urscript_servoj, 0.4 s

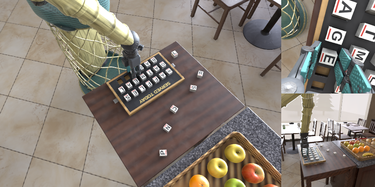R joints 134 22 20 131 -79 -30 5, 541 -173 909, 0 0 -100, 95 -33 0, 41. Torso joints 691. Base. Camera 950 -596 1768, -31 35 -89, 80 60 -4
servoj([2.3341, 0.3862, 0.3576, 2.2854, -1.3814, -0.5320, 0.0947])
rq_move(163)
set_torso([0.691])
set_base([0.000, 0.000, 0.0000])

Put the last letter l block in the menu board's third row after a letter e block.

servoj([2.3545, 0.4100, 0.4250, 2.2724, -1.3056, -0.6058, -0.0531])
rq_move(174)
set_base([0.000, 0.000, 0.0001])
